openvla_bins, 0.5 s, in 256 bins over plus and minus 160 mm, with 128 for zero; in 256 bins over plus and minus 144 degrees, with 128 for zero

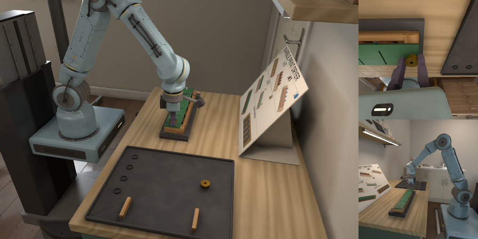R -22 7 946, -2 85 53, 2 53 -85, 26. Base. Camera 575, 2 -85 -53

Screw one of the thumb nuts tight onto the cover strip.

121 127 131 127 162 149 57 128 128 128
